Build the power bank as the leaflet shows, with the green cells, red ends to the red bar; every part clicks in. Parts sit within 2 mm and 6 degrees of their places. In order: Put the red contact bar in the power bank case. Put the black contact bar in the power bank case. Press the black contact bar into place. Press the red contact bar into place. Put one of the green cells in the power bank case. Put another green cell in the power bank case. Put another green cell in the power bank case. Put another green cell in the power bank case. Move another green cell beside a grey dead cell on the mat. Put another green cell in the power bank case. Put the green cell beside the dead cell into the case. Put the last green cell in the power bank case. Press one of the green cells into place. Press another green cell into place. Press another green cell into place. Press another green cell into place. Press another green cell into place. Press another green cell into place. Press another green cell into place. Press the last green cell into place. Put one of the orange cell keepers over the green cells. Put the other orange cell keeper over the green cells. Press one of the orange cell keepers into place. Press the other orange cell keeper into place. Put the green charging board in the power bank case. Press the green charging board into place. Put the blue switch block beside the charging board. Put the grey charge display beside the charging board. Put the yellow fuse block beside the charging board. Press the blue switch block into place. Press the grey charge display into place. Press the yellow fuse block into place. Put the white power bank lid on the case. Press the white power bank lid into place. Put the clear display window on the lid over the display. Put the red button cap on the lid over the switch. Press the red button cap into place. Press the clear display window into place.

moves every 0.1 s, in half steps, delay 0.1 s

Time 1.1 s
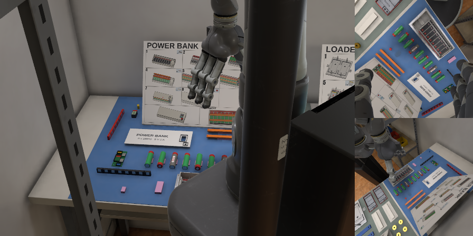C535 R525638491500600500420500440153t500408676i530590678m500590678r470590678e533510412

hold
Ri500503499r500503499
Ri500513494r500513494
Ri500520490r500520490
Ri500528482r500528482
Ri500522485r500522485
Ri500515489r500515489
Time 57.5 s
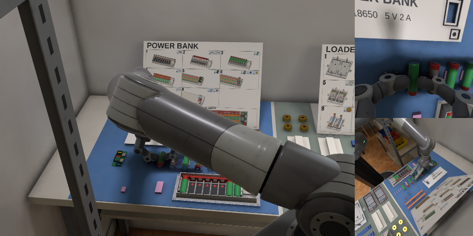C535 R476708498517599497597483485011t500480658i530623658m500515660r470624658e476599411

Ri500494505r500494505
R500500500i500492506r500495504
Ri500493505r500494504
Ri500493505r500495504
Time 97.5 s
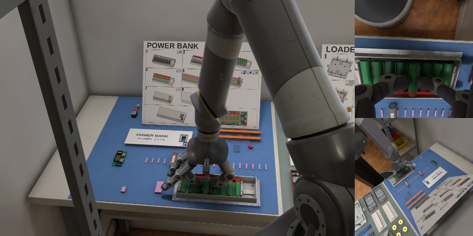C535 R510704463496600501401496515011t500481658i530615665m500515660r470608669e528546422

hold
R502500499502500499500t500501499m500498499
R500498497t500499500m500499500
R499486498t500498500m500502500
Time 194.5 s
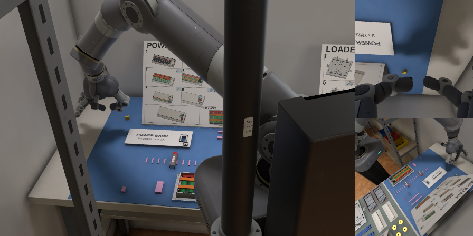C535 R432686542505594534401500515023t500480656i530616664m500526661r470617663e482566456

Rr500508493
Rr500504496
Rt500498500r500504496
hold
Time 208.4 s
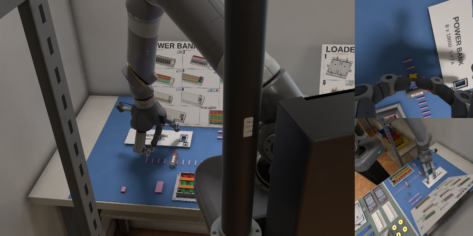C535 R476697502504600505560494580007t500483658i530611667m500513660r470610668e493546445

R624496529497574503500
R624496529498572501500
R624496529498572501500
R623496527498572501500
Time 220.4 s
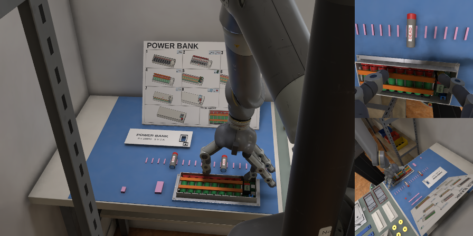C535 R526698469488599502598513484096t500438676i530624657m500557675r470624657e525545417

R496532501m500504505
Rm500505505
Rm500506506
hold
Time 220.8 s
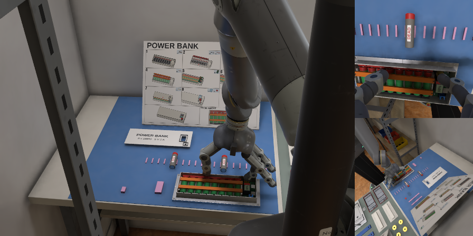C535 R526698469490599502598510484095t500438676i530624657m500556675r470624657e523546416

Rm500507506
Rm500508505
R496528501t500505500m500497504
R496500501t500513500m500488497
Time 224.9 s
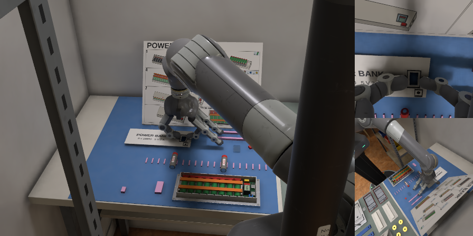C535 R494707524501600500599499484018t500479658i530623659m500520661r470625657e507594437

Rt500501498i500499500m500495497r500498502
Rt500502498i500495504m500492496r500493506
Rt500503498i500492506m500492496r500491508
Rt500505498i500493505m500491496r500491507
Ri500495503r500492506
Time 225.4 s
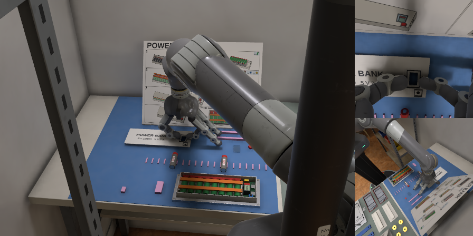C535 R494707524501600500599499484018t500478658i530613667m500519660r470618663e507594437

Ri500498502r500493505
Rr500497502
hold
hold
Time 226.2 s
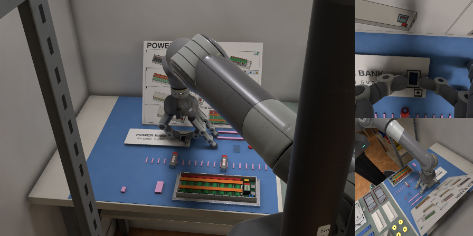C535 R494706524501600500599499484018t500478658i530606671m500519660r470607671e506593437

R500486500
R503482497
R510470484
R521460466
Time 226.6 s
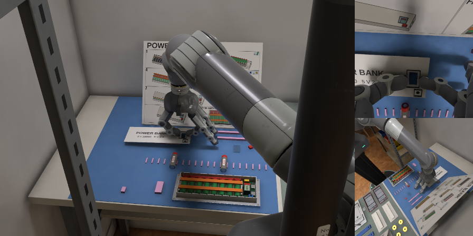C535 R495702523501600500599499484018t500477658i530602674m500518660r470608670e506588435

R540466442
R554484421
R560496410
R563500407
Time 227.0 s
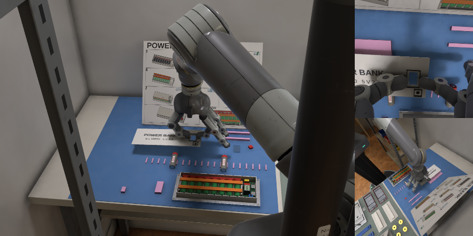C535 R508698505501600500599499484018t500477658i530601674m500518660r470608670e507570427

R566500408
R563500407498500501500
R563500407
R563500407
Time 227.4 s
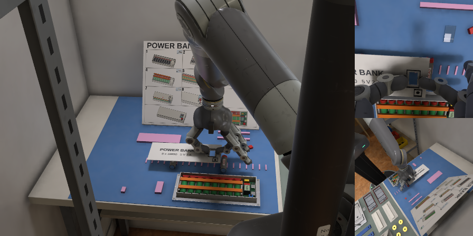C535 R520698487500600501599500485018t500477658i530601674m500518660r470608670e512556420

R563500407
R563500410
R557500418
R547502432
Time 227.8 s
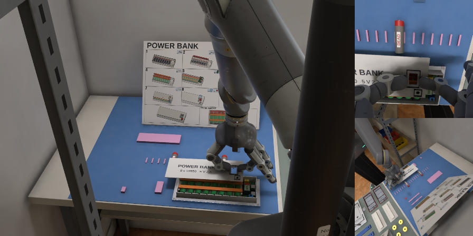C535 R534698467500600501599500484018t500477658i530601674m500518660r470608670e520546414

R532508452498500501500
R519512473
R509510489i500499500m500493497
hold
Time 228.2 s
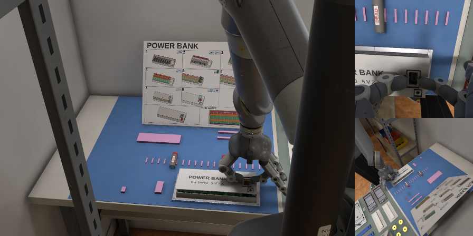C535 R539700460499600500599501484018t500477658i530601674m500518660r470608670e525544415

hold
Ri500497501
R500500500
R500504500i500496502
R502508499500498500500
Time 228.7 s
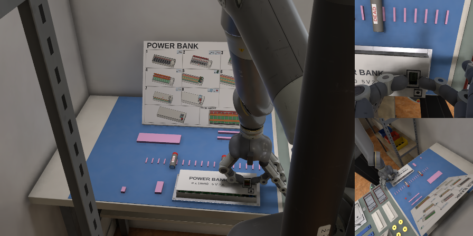C535 R539700459499600500599501484018t500477658i530598675m500518660r470608670e525544415

R502508499
R500506500
R500506500
R500504500
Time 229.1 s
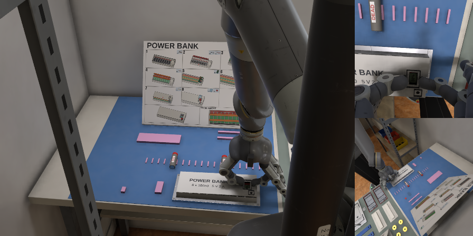C535 R539702459499600500599500485018t500478658i530596676m500519660r470608670e525545416

R500502500
hold
hold
Rt500503498i500499500m500496498
R500500500497500500500t500501500i500499500m500499500
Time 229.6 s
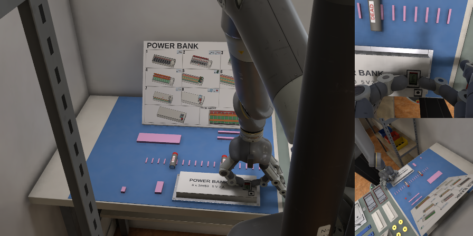C535 R539702459499600500599501485018t500478658i530595676m500519660r470608670e525545417

R500500500500500500500t500499500i500501500m500501500
R500496500t500497500i500501500m500503500
R500486500t500496500m500504500
R496476501t500498500i500510494r500506496
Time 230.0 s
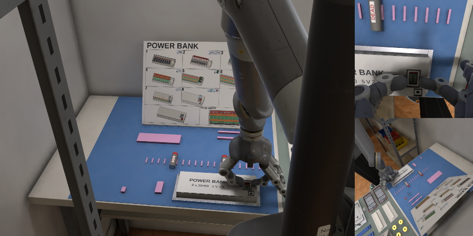C535 R539701459499600500599501485022t500476658i530596676m500521661r470608670e525544415

R471476503500500503500i500516491r500508494
R441480508502500506500i500517490r500508494
R415482514502500509500i500516489r500508494
R399482517501500510500i500513490r500509492
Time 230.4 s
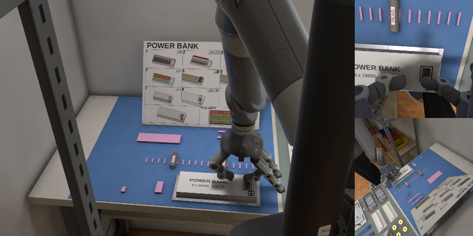C535 R527696461495600501599505485025t500475658i530614666m500523661r470616664e522542410

R402486514501500510500i500510492r500508493
R417488513501500510500i500506495
R441490511501500507500i500503497
R463494505501500504500
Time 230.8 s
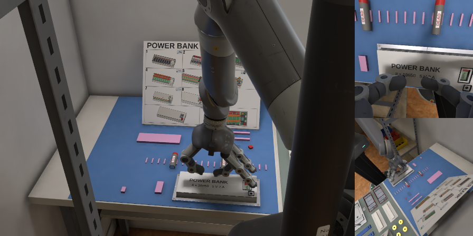C535 R509693464489599501598511485025t500475658i530623658m500523661r470624658e517543407

R483498501r500501499
R496500501
hold
hold
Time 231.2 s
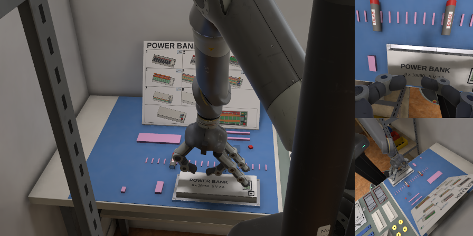C535 R506693464489599502598512485025t500475658i530624657m500523661r470625657e516543407

R500502500t500496500m500504500
R500506500t500488500m500512500
R500508500t500485507m500520513
R502508499t500482515m500516514
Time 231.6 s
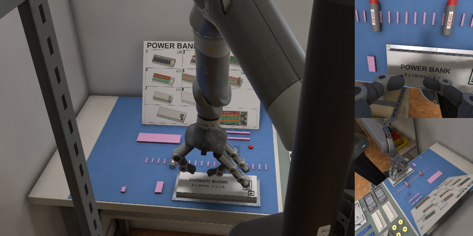C535 R506694464488599502598512485043t500467659i530624657m500533664r470625657e516543408

R502506499t500487515m500510512
R500506500m500505506
R500514500
R500524500
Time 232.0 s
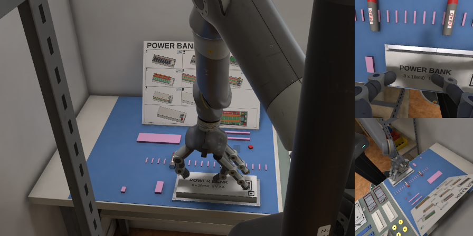C535 R506696464488599502598512485069t500453674i530624657m500545676r470625657e516545409

R500526500
R498532501500500503500
R496532501t500500499m500503503
R493530501
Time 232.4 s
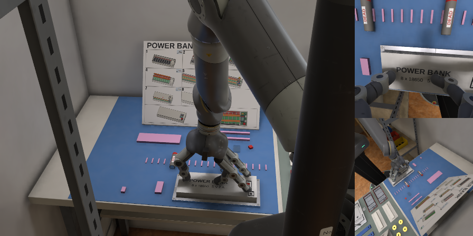C535 R508698464490600502598510484066t500453675i530624657m500542672r470625657e514546410

Rt500499500m500506506
R493528501501498507500m500507507
Rm500508507
Rm500509508
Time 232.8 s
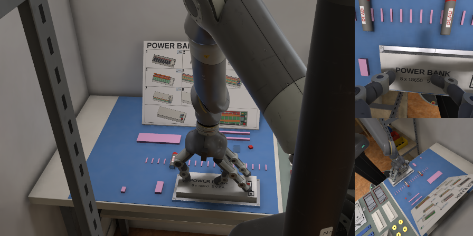C535 R507698464492600502598508484066t500452674i530624657m500542673r470625657e513547409

R493522501t500504495m500500497
R494494502t500508489m500490488
R496466501t500511484
R501456502t500511487m500490490
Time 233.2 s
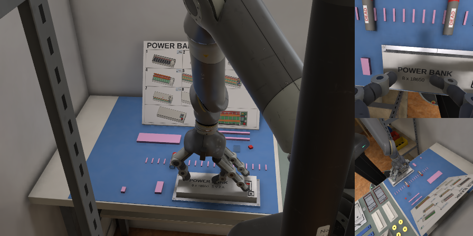C535 R506695465490599501598510485051t500460666i530624657m500534664r470625657e515544408

R504472502m500492496
R516496526500500500500t500504497m500493499
R533506551499500496500t500503499
R550510568498500491500t500503501m500495500
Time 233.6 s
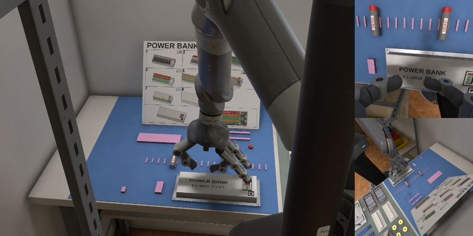C535 R510692470490599501598510485034t500468656i530624657m500526660r470625657e517544410

R560510580499500490500t500505502m500496500
R561512587499500490500t500506501
R565512589499500490500
R564514588499500490500t500504500
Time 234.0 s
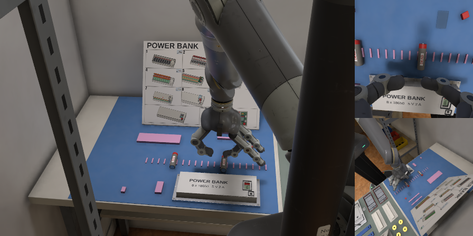C535 R524695489498600500599502485026t500473658i530624657m500522660r470625657e516554421

R561514585499500490500t500500499i500499501m500498499r500499501
R552516574499500493500i500495504m500497499r500495505
R543520560499500493500t500499500i500501500m500499500r500500501
R528524536t500501500i500497502m500498500r500497503
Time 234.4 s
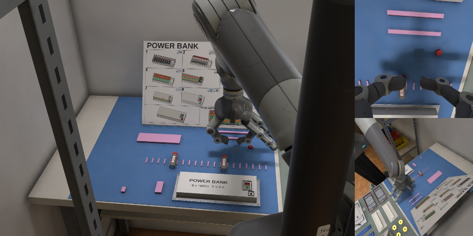C535 R536699505504600498599496485023t500474657i530622659m500520659r470623659e518566432

R511524517t500502501i500503498m500502501r500502498
R501514504
Rt500502500
Rm500501500r500504497
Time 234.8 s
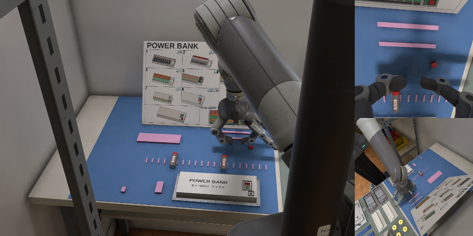C535 R538702507505600499599495485023t500476658i530625657m500521660r470622660e519569434

hold
R501502502r500502498
R502520509r500501499
R502536514502500499500
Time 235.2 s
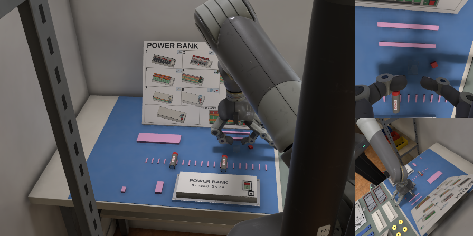C535 R538704508505600499599495485022t500476658i530625657m500522660r470625657e519571435

R500536513
R500526506
R500514500
hold
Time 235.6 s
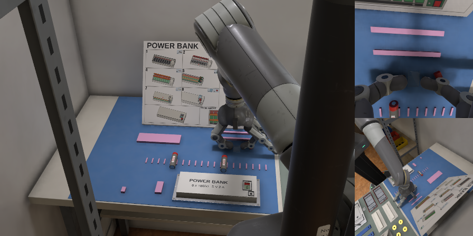C535 R538710510505600499599495485022t500476658i530625657m500522660r470625657e519576438

hold
Rt500504500m500496500
Rt500505500m500495500
Rm500495500
Rt500504500m500495500
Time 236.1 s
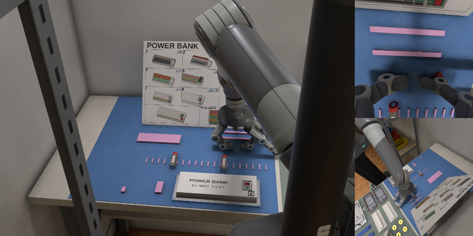C535 R538710510505600499599495485015t500480658i530625657m500518660r470625657e519576438

Rt500499500m500499499
Rt500500499i500498502m500497498r500496503
Ri500496503r500493506
Rt500501499i500495504m500496499r500493506
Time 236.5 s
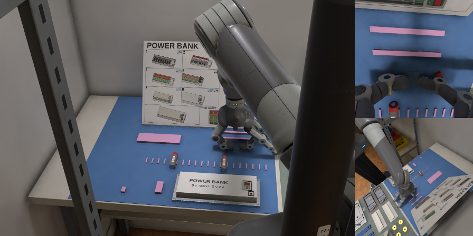C535 R538710510505600499599495485015t500479658i530623659m500517660r470622659e519576438

Ri500496503m500497499r500494505
Rt500502499i500494505r500495504
Ri500494505r500496503
R500498500r500497502
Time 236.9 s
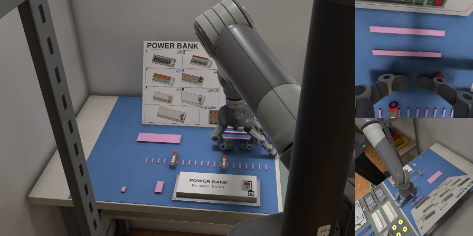C535 R538710510505600500599495485015t500479658i530616664m500517660r470615665e519576438

R500488500i500498501
R500474497
R501458489
R499446474i500499500
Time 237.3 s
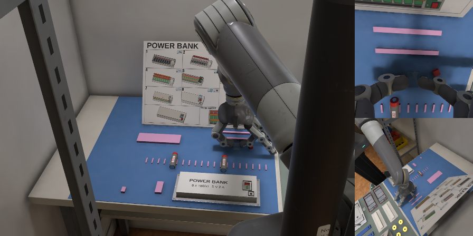C535 R538704509505600500599495485015t500479658i530614665m500517660r470613666e519571435

R501456442
R504474408
R502490391
R502496388
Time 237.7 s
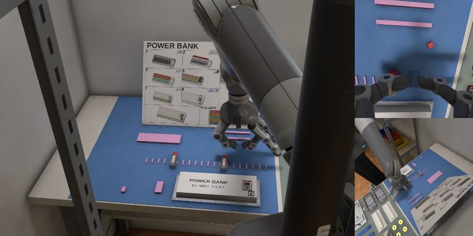C535 R538698491505600500599495485015t500479658i530612666m500517660r470613666e518557425

R502500391
R502500394
R503502404
R503504419
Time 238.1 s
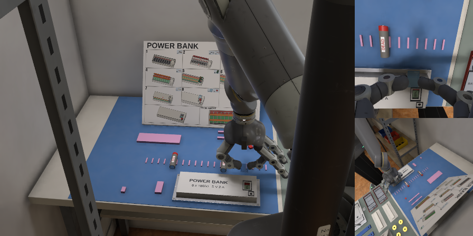C535 R539698468505600500599495485015t500479658i530613666m500517660r470613666e519547415

R500510445
R501514470
R501510489
hold
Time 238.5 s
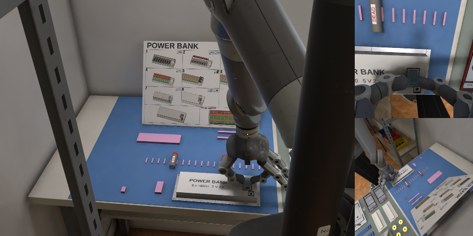C535 R539700459505600500599495485015t500479658i530613666m500517660r470613666e520545413

hold
hold
R500504500498500501500
R500508500497502503500
R500510500
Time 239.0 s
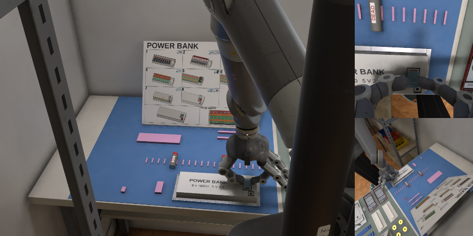C535 R539700459505600499599495485015t500479658i530613666m500517660r470613666e520546414

R500508500498500501500
hold
R500502500
hold
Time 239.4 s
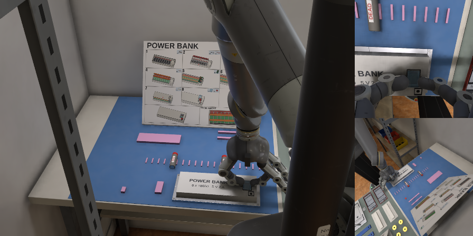C535 R539702459504600498599496484015t500479658i530613666m500517660r470613666e520547415

hold
Rm500498499
Rt500501500m500499500
R500498500t500499500m500501500
R500496500t500497500m500502500
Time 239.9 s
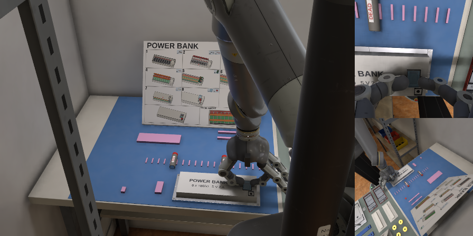C535 R539702459504600498599496485015t500479658i530613666m500517660r470613666e520546415

R502486499m500503500
R502478499t500498500i500505496m500503500r500505496
R500484500i500508494r500508494
Ri500510493r500509493
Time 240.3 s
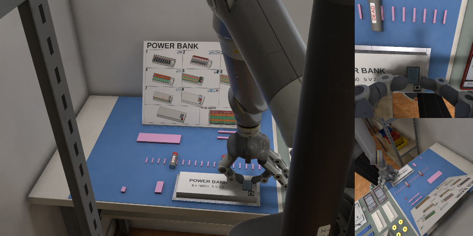C535 R539698459504600498599496484020t500477658i530616663m500520660r470617663e521544413

Rr500507495
Ri500504497
R503498503500498500500t500503501i500502498m500497500r500502498
R506496526497492497500t500502500i500499501m500497499r500499500
